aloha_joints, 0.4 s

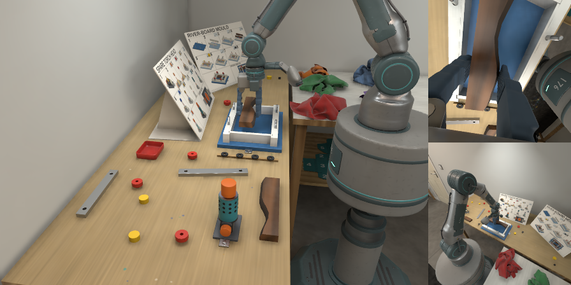R joints 9 25 123 -1 37 -96, 447 -70 78, -8 0 -100, -100 5 8, 51. Torso joints 165. Base. Camera 445 1122 598, 11 -87 -48, -99 -13 0
[0.160, 0.433, 2.146, -0.016, 0.640, -1.670, 0.57, 0.165, 0.000, 0.000, 0.000]

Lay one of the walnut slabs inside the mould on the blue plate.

[0.161, 0.450, 2.150, -0.015, 0.618, -1.672, 0.46, 0.165, 0.000, 0.000, 0.000]
